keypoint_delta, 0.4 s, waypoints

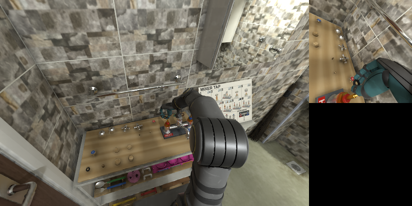R 61 496 490, -3 100 2, -79 -4 61, 12, tips 13 28 104, 20 51 106, 6 53 105. Camera 668, 0 63 78, 100 0 0

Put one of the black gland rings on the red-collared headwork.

R520507512490500508509500494t501508498i499496499m500495498
